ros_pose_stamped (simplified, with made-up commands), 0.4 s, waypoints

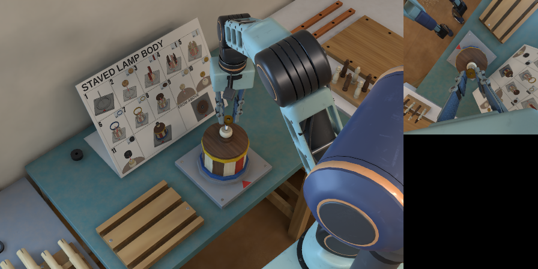R 455 -71 1033, 0 -1 -100, 50 87 0, 25. Base. Camera -162 518 2028, 48 -39 -78, -62 -78 1
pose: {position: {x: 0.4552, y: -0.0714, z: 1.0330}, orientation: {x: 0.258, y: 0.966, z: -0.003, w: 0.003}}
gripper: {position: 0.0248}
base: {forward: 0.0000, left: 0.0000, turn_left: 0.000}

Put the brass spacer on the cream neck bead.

pose: {position: {x: 0.4556, y: -0.0665, z: 1.0296}, orientation: {x: 0.259, y: 0.966, z: 0.000, w: 0.002}}
gripper: {position: 0.0137}
